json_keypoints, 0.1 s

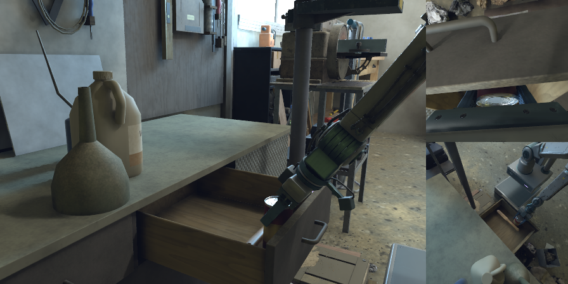R 467 311 97, 58 -4 -81, 7 100 0, 61. Camera 210 1006 434, 50 -83 -23, -86 -52 1
{"arm": {"points": [396.5, 316.3, 194.7, 463.9, 270.8, 97.6, 469.2, 352.0, 97.3]}}

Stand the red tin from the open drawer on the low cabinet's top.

{"arm": {"points": [398.4, 315.8, 226.5, 466.2, 275.5, 129.3, 470.9, 346.7, 129.2]}}
